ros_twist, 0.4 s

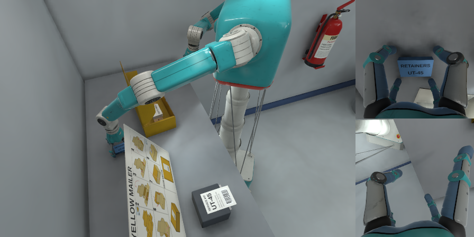R 298 -99 137, 14 -8 -99, 85 -50 16, 69, tips 0 -42 123, 94 0 110, 0 41 123, -93 0 111. L 503 463 18, -3 3 -100, -6 -100 -3, 96, tips 0 55 123, 55 0 123, 0 -54 123, -55 0 123. Base. Camera 5 929 891, 24 -61 -75, -95 -30 -6

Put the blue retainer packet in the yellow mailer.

right_twist: {linear: {x: 0.000, y: 0.000, z: 0.000}, angular: {x: 0.00, y: 0.00, z: 0.00}}
right_gripper: {position: 0.069}
right_thumb: {thumb_x: 0.000, thumb_y: 0.000, thumb_z: 0.000}
right_index: {index_x: 0.000, index_y: 0.000, index_z: 0.000}
right_middle: {middle_x: 0.000, middle_y: 0.000, middle_z: 0.000}
right_ring: {ring_x: 0.000, ring_y: 0.000, ring_z: 0.000}
left_twist: {linear: {x: 0.000, y: 0.002, z: -0.006}, angular: {x: 0.00, y: 0.00, z: 0.00}}
left_gripper: {position: 0.096}
left_thumb: {thumb_x: 0.000, thumb_y: 0.000, thumb_z: 0.000}
left_index: {index_x: 0.000, index_y: 0.000, index_z: 0.000}
left_middle: {middle_x: 0.000, middle_y: 0.000, middle_z: 0.000}
left_ring: {ring_x: 0.000, ring_y: 0.000, ring_z: 0.000}
cmd_vel: {linear: {x: 0.000, y: 0.000}, angular: {z: 0.000}}
